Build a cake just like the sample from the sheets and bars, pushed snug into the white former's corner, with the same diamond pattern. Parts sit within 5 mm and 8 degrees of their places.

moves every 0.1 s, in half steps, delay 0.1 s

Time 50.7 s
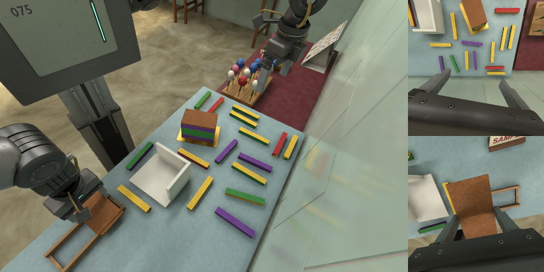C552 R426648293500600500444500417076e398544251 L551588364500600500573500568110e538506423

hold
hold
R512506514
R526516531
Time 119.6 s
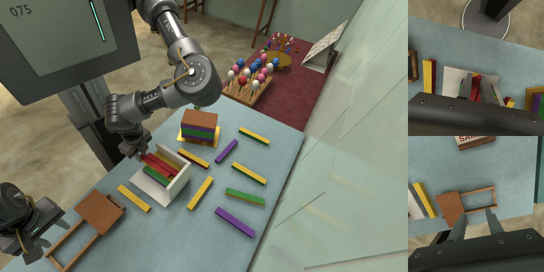C552 R407651276500600500444500417042e367550243 L445674350500600500556500583018e499577346

L522498488
L521500487
L514500491
L507500496
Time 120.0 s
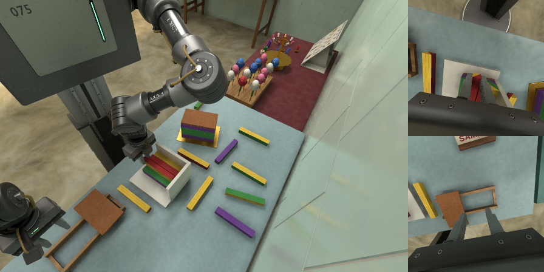C552 R407651276500600500444500417042e367550243 L449674347500600500556500583018e502576348

L500500500
L499500501500500500513
L497500503
hold
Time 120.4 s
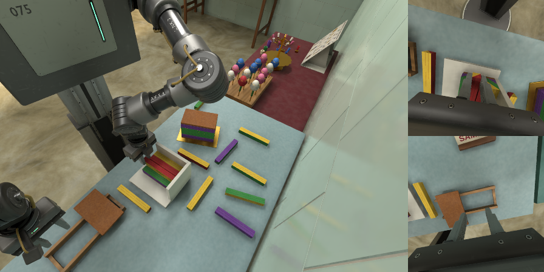C552 R407651276500600500444500417042e367550243 L449674347500600500556500583026e503576348

hold
L499498501
L494490503
L492480506
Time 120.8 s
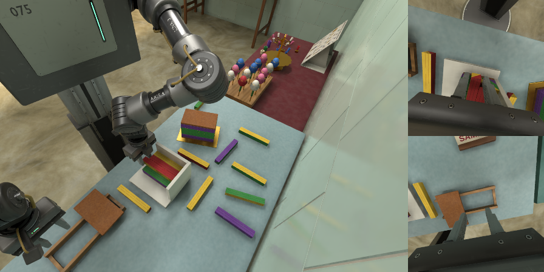C552 R407651276500600500444500417042e367550243 L449673347500600500556500583031e503576348

L490460507
L496436507500496500500
L514410508501474499500
L540396511500446500500
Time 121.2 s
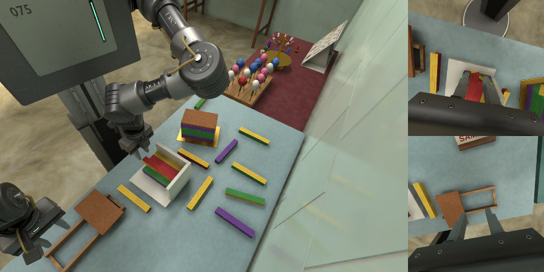C552 R407652276500600500444500417042e367550243 L447663349500600499554501584031e502569346

L577422510500422500500
L603460508501406501511
L613492506501400501500e601476586
L608510504500400500500
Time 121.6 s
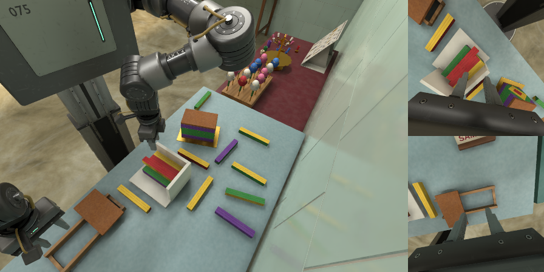C552 R407651276501600500444500417042e367550243 L464649350500600500497500600041e516555354

L599518501500400500500
L592518500500400500500
L591518501500402500500
L591520501501402499500
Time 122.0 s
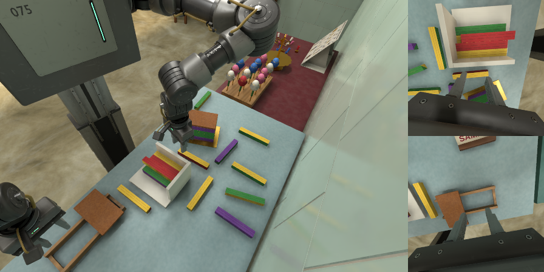C552 R407651276500600500444500417042e367550243 L483652350500600500437500578042e532555372

L593520501500402500500e534508566
L593520501499402499500e529504562
L593520501499402499500
L596520501500400500500
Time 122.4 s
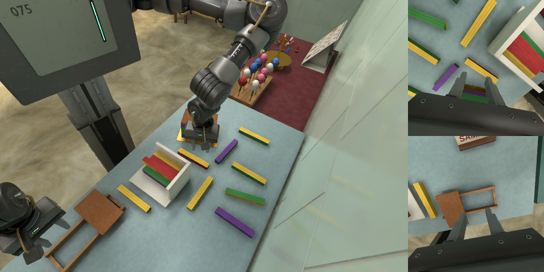C552 R407651276500600500444500417042e367550243 L505657350500600500400500507042e541557387

L603524502500400500500
L609530502500404500500
L610540501499412499500
L602548501500424497500
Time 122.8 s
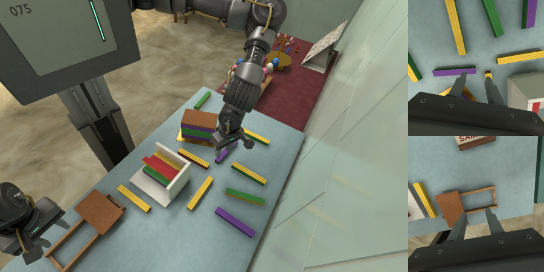C552 R407651276500600500444500417042e367550243 L527663350499600500421499439042e545561398

L566550500501450499500
L531544499499476499500
L510526498
hold
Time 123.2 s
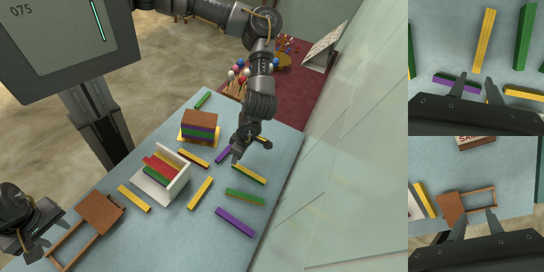C552 R407651276500600500444500417042e367550243 L540673350500600500444500417042e544568401

hold
hold
L499526501
L497550500
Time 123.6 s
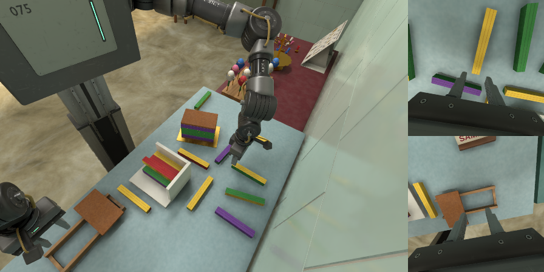C552 R407651276500600500444500417042e367550243 L540673350500600499444500417042e544569401

L497554500
L500542500500500500500e491522486
L500530500
L500518500500500500473
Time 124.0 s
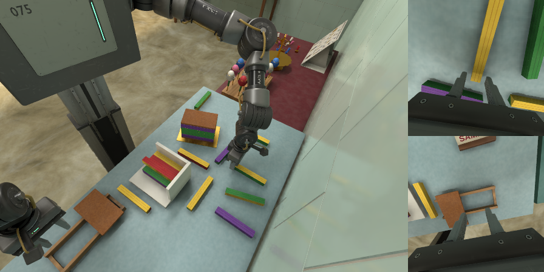C552 R407652276500600500444500417042e367550243 L540684350500600500444500417042e542575399

L500508500
L500502500
hold
hold
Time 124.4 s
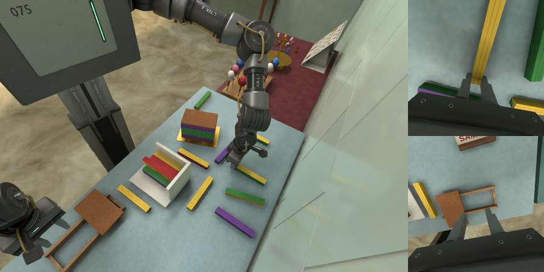C552 R407651276500600500444500417042e367550243 L540685350500600500444500417019e542577398

hold
L500496500
L500476500
L500450500
L493414499
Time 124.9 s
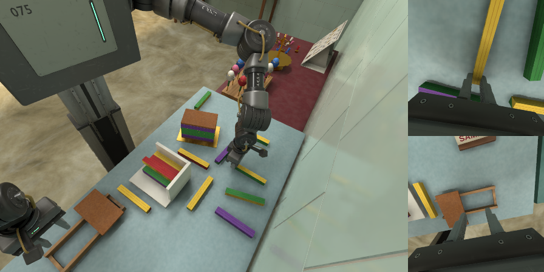C552 R407652276500600500444500417042e367550243 L540683350500600500444500417017e542576398

L482388499
L462378496
L435388496e507432498
L406410490e498444476
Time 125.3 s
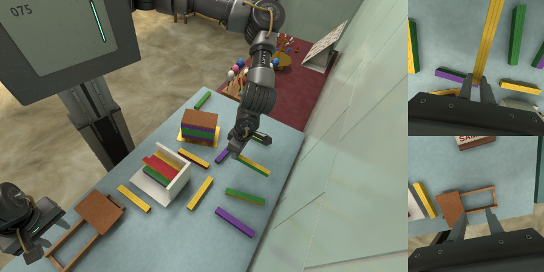C552 R407651276500600500444500417042e367550243 L536662350500600499444500417017e546563402

L384438488e489462454
L370468488e479472430
L363488487e467482410
L360498487
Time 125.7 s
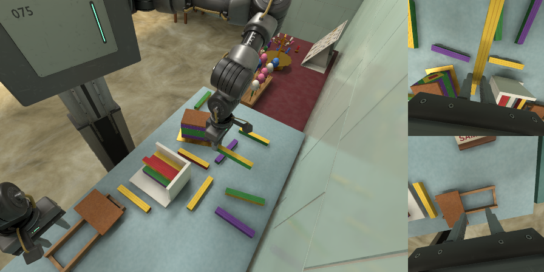C552 R407652276500600500444500417042e366551243 L513648348501600499444500417017e544554393

L358502488e443500389
L360500487e429490381
L361500488e417496384
L361502488
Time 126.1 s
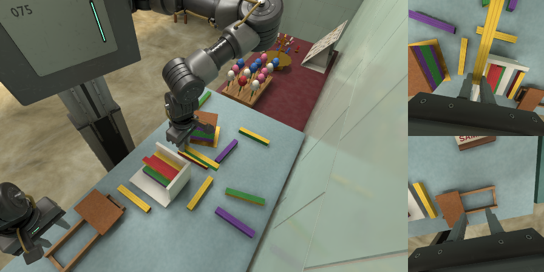C552 R407651276500600500444500417042e367550243 L487648346500600500444500417017e531552371

L361502488e391502392
L363510490e375494396
L370522494
L395550499
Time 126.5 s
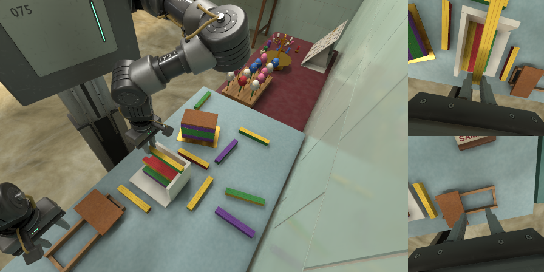C552 R407652276500600500444500417042e367550243 L454649344500600500444500417017e508553348

L429574504e436586474
L472572509e474580498
L502556510
L510530507
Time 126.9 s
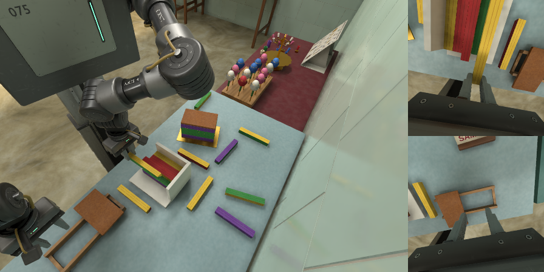C552 R407651276501600500444500417042e367550243 L438662344500600500444500417017e492567341

hold
L500500500
hold
L500502500
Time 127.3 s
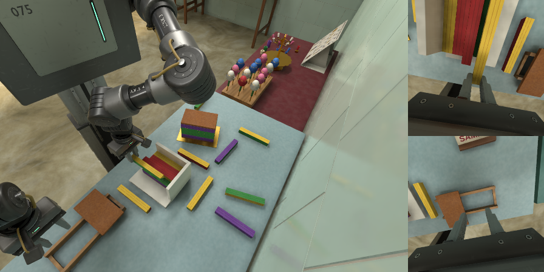C552 R407651276500600500444500417042e367550243 L439666345500600500444500417017e494570342

L504514501
L509526503
L510528504
L507526504
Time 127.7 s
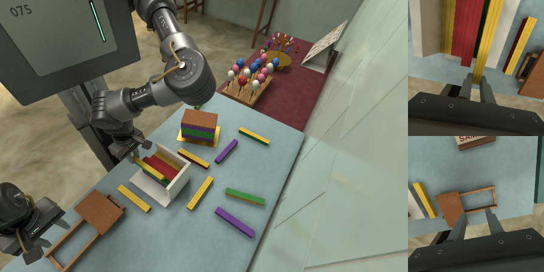C552 R407651276500600500444500417042e367550243 L440669345500600500444500417017e494573342

L506518503
L506512500
L511504494
L518500490
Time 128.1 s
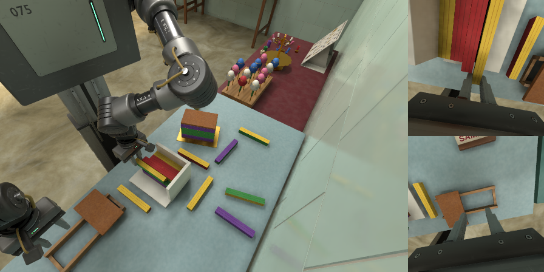C552 R407651276500600500444500417042e367550243 L441673345500600500444500417017e495576344

L522500488
L521500490
L514500491
L507500496
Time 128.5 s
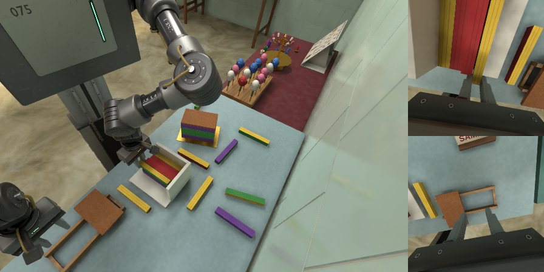C552 R407651276500600500444500417042e367550243 L445673343500600500444500417017e499575346

L500500500
L497500503500500500518
hold
hold
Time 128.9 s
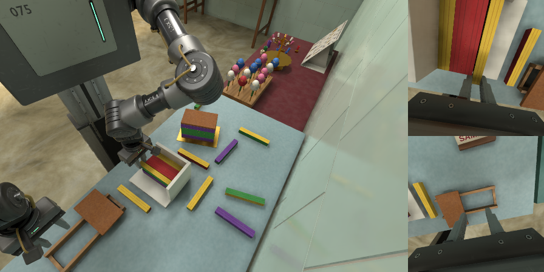C552 R407651276500600500444500417042e367550243 L446673343500600500444500417017e499575346

hold
hold
hold
L497500503
L486500509
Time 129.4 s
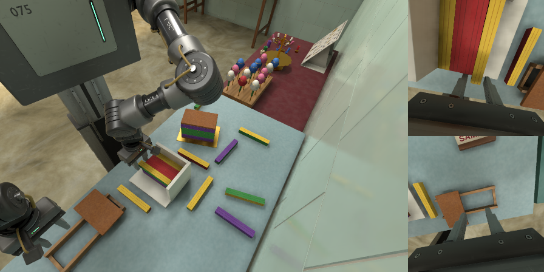C552 R407651276500600500444500417042e367550243 L446673343500600500444500417035e499575346

L475500517
L476498522
L488498521
L505500524
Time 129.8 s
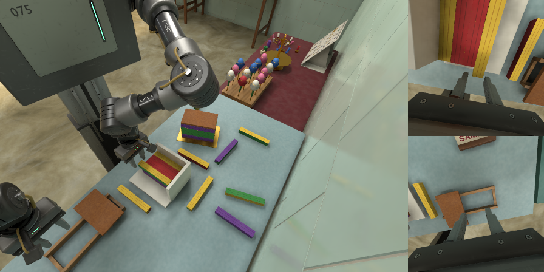C552 R407651276500600500444500417042e367550243 L442673346500600500444500417035e496577345

L516502524
L526500508
L528500491
L527500484
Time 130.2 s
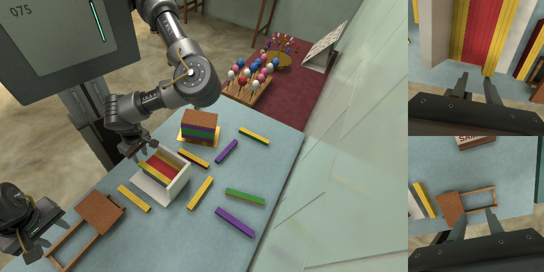C552 R407651276500600500444500417042e367550243 L444673350500600500444500417035e499577346

L520500486
L514498491
L507500496
L500500500
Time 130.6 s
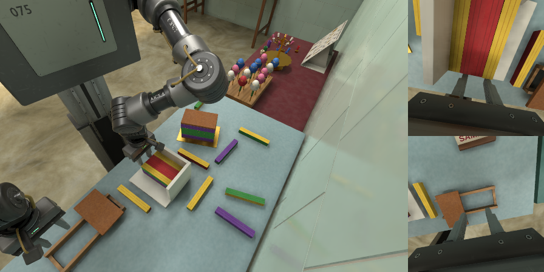C552 R407652276500600500444500417042e367550243 L449673347500600500444500417035e503576348

L497494503
L494468506e488468486
L493436507e493442482
L506402511
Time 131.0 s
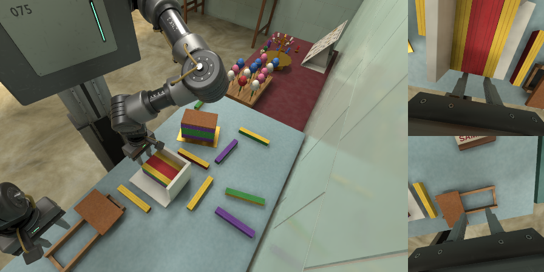C552 R407651276500600500444500417042e367550243 L448671347500600500444500417035e502573347

L524386518
L567408523500510500500
L607446528501522501503
L631480534503534503500
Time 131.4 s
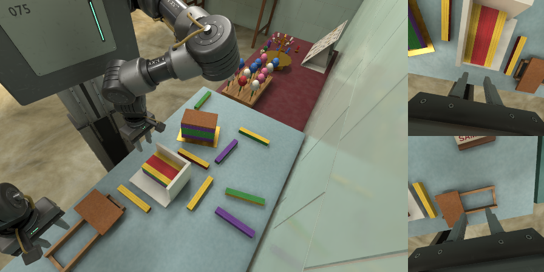C552 R407652276501600500444500417042e367550243 L451652350500600499443499418035e509555348

L632500541504542504500
L625510554501548504500
L619510567500554506500e592496650
L608510584500560506500
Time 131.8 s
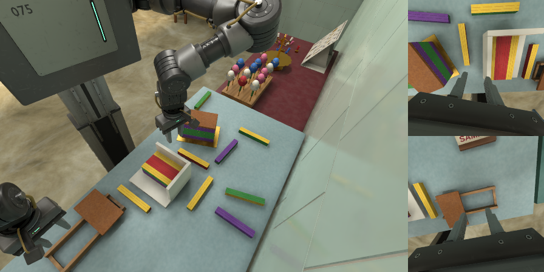C552 R407651276500600500444500417042e367550243 L482648359497600501421499439038e534552375

L598508594500562506500
L585510607500562506500
L571510616499562507500
L553510626499562507500
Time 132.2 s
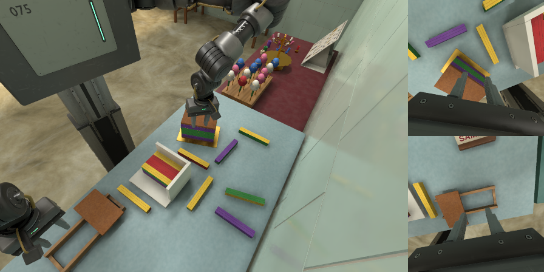C552 R407651276501600500444500417042e366550243 L503650378494600503402495479038e548552410

L536510632497562506500e490522677
L517510635497556506500e473518666
L500512639499552507500e460514662
L478520632497546506500e446522648
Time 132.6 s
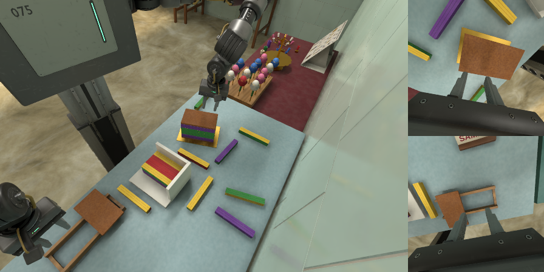C552 R407652276500600500444500417042e367550243 L512653402491599505402490518038e547555447

L461532624499540504500e442530633
L454556594500526503500e460526579
L454578562500512503500
L464576532500504500500
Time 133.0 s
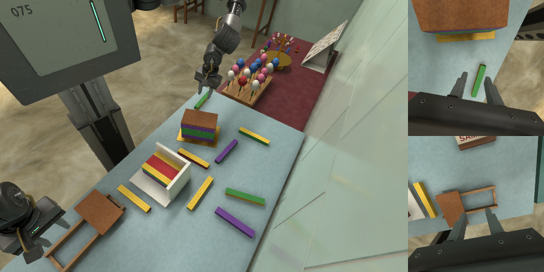C552 R407651276500600500444500417042e367550243 L505660431488599507414487549038e537560473

L476556510
L489528500
hold
L499500501
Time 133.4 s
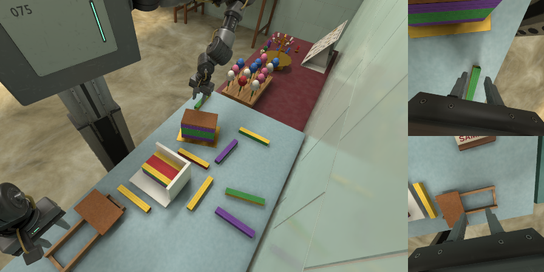C552 R407652276500600500444500417042e367550243 L500672435489599507415486550038e537566471

hold
L499504499e496508504
L499524499e496522499
L496546501e498532490
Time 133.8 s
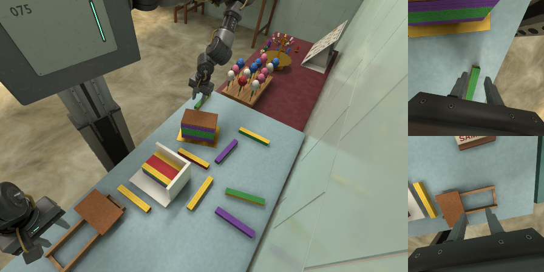C552 R407651276500600500444500417042e367550243 L500673435489599507414487550038e537566472

L494552503
L493544504
L496530501
L499516501500500500477
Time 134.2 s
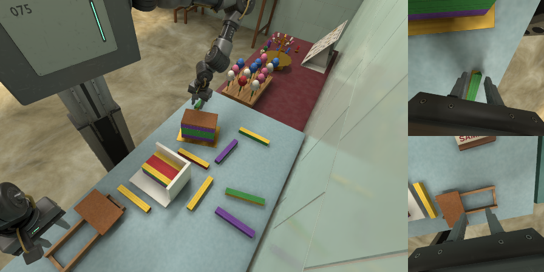C552 R407651276500600500444500417042e367550243 L499683436488599507414486550038e537573469

L499506499
L499502501
hold
hold
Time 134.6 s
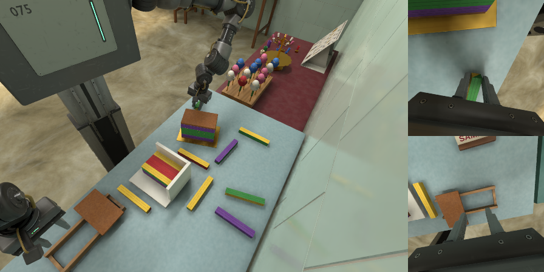C552 R407651276500600500444500417042e367550243 L498685436488599507415486550023e537574468

hold
L501498499
L508482500
L520458500
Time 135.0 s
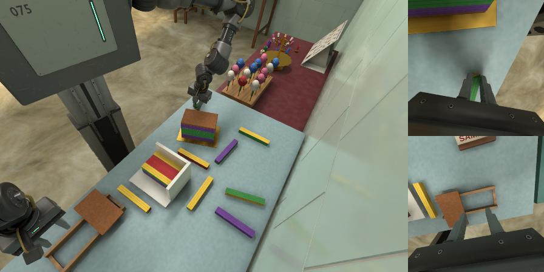C552 R407651276500600500444500417042e367550243 L498685436488599507414486550018e537574469

L534428499499504501500
L545406496499508501500
L552394489497516500500
L556392476497524500500
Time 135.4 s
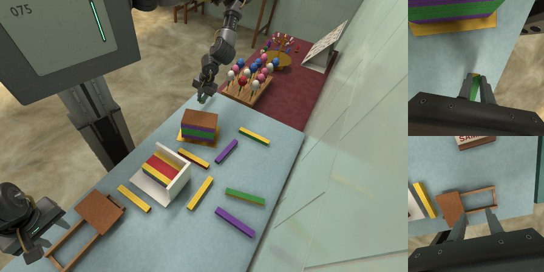C552 R407651276500600500444500417042e367550243 L505671436488599506416486553018e535564476

L556400454497532500500
L551416427496536499500
L538448400496538499500e553492407
L522476379496540499500e566492374
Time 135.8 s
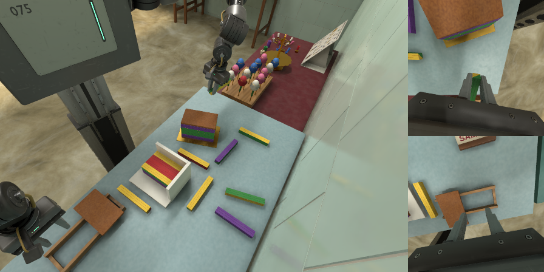C552 R407651276500600500444500417042e367550243 L516650426490599505429489570018e535558477

L505490368496544499500e565484349
L486494370496546499500e552478342
L471492375494548497500e535484340
L455492379494548497500e520490341
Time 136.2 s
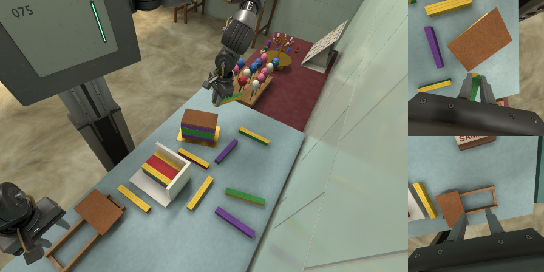C552 R407652276500600500444500417042e367551243 L518647400492600505454492589018e547555447

L440494387494548497500e507484334
L429494392496548499500e491484336
L416494402496548499500e476494341
L405494411496548499500e462500344
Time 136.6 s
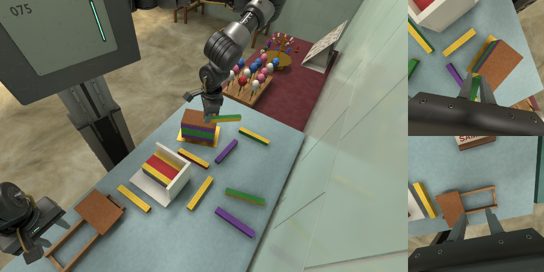C552 R407652276500600500444500417042e367550243 L506645376495600503488496599018e548552412

L395494424494546497500e445498347
L389494437494544497500e428482347
L380494451497542497500e412476349
L378494463497540497500e400488362
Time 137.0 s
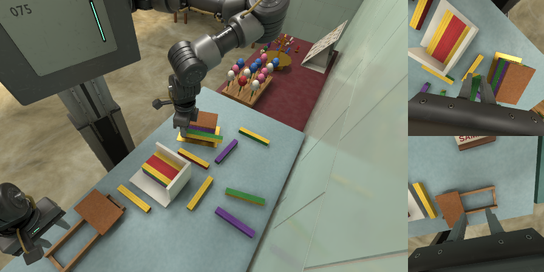C552 R407652276500600500444500417042e367550243 L484644359497600502522499598018e536550378

L375502477499536499500e389510376
L380514487499532499500e383516390
L412548499499528499500e405540423
L452576507499522499500
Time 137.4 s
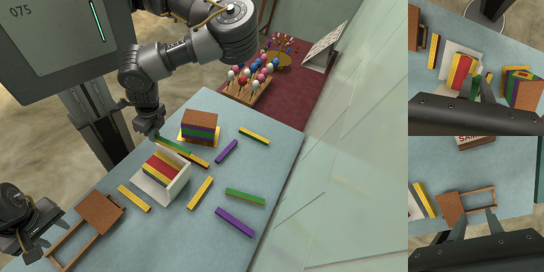C552 R407651276500600500444500417042e367550243 L461644354499600501545499589018e513550351

L489574512
L509554511499504501500
L510528507
hold
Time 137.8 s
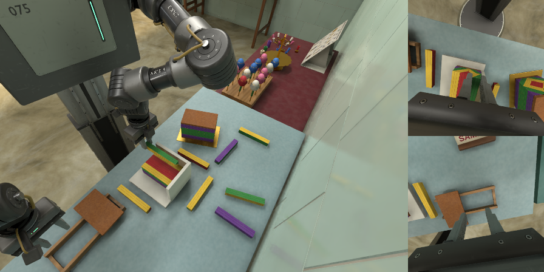C552 R407652276500600500444500417042e367550243 L452659355500600501556500583018e506564348

hold
L499498499
L500502500
L504514501
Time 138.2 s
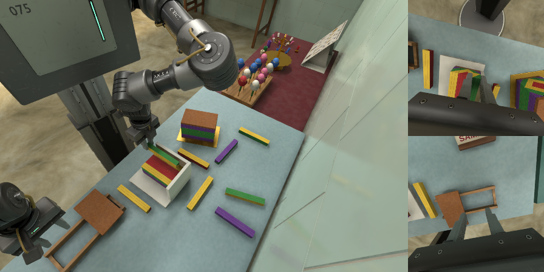C552 R407651276501600500444500417042e367550243 L452660355500600500556500583018e507565348

L507526504
L507530504
L507528504499500499500
L504520504
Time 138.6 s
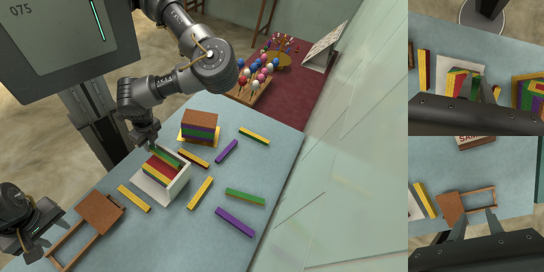C552 R407651276500600500444500417042e367550243 L454665356500600500556500583018e508569350

L503512503500500500513
hold
hold
hold
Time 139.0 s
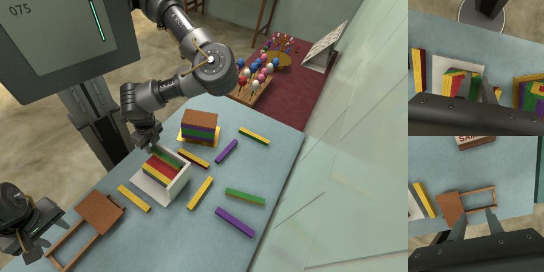C552 R407651276500600500444500417042e367550243 L454668356500600500556500583030e509572351

L499498501
L494490506
L490480507
L492462506500498500500
